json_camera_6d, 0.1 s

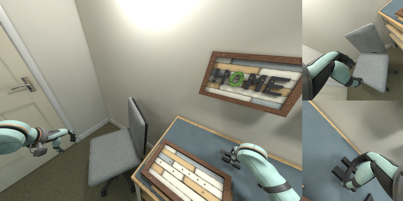R 428 310 545, 2 84 54, 65 -42 63, 53, tips 13 7 105, 18 73 105, 3 74 105. L -370 198 457, -1 84 54, -17 53 -83, 41, tips 13 -12 105, 18 -66 105, 3 -66 106. Base. Head 0 27. Camera 621, 0 -84 -54
{"right": {"position": [0.428, 0.310, 0.545], "rotation": [-0.763, -0.340, 0.551, 0.647, -0.423, 0.635], "gripper": 0.053, "thumb": [0.013, 0.007, 0.105], "index": [0.018, 0.073, 0.105], "middle": [0.003, 0.074, 0.105]}, "left": {"position": [-0.370, 0.198, 0.457], "rotation": [0.985, 0.099, -0.143, -0.174, 0.532, -0.829], "gripper": 0.041, "thumb": [0.013, -0.012, 0.105], "index": [0.018, -0.066, 0.105], "middle": [0.003, -0.066, 0.106]}, "base": [0.000, 0.000, 0.000], "head": [-0.001, 0.475]}

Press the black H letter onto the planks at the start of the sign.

{"right": {"position": [0.368, 0.308, 0.545], "rotation": [-0.922, -0.213, 0.325, 0.388, -0.500, 0.774], "gripper": 0.038, "thumb": [0.013, 0.021, 0.104], "index": [0.018, 0.065, 0.105], "middle": [0.003, 0.070, 0.105]}, "left": {"position": [-0.370, 0.198, 0.456], "rotation": [0.985, 0.099, -0.143, -0.174, 0.533, -0.828], "gripper": 0.042, "thumb": [0.013, -0.012, 0.105], "index": [0.018, -0.067, 0.105], "middle": [0.003, -0.066, 0.106]}, "base": [0.000, 0.000, 0.000], "head": [-0.001, 0.476]}
